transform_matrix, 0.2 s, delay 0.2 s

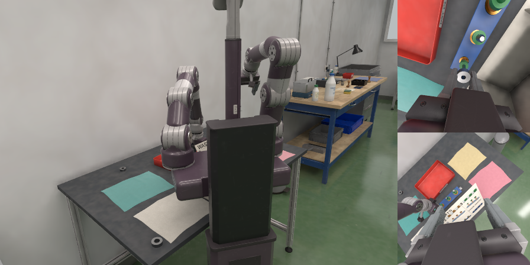R 350 -190 468, 54 0 -84, 0 -100 -1, 94. L 402 47 114, 0 0 -100, -64 -77 0, 30. Base. Camera -941 287 761, 92 -17 -34, -20 -98 -4
right matrix: 0.843 -0.001 0.538 0.350 -0.004 -1.000 0.005 -0.190 0.538 -0.006 -0.843 0.468; gripper: 0.094
left matrix: 0.769 -0.639 0.002 0.402 -0.639 -0.769 -0.002 0.047 0.002 0.001 -1.000 0.114; gripper: 0.030
base: 0.000 0.000 0.000

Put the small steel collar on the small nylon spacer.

left matrix: 0.763 -0.646 0.001 0.401 -0.646 -0.763 -0.001 0.047 0.002 0.001 -1.000 0.107; gripper: 0.025
